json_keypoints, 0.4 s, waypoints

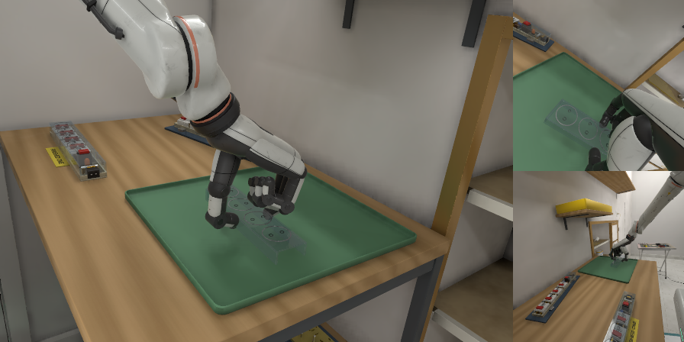R 531 -272 32, -1 0 -100, 100 -3 -1, 26, tips 23 33 157, 24 100 157, 9 62 93, -14 58 83, -30 58 75. Camera 207 -762 365, 51 77 -38, 85 -53 8
{"arm": {"points": [532.2, -272.1, 152.0, 508.5, -270.8, 32.2, 554.3, -272.3, 31.9], "thumb": [22.8, 33.5, 157.3], "index": [23.7, 99.6, 157.1], "middle": [9.3, 61.6, 93.5], "ring": [-13.6, 57.9, 83.2], "little": [-30.3, 57.8, 75.3]}}

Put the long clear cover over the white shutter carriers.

{"arm": {"points": [532.8, -272.6, 171.3, 516.3, -271.4, 51.4, 547.3, -272.4, 51.2], "thumb": [23.9, 48.6, 152.4], "index": [26.4, 84.8, 151.2], "middle": [9.3, 62.5, 89.2], "ring": [-14.8, 60.2, 80.0], "little": [-30.3, 58.8, 72.3]}}
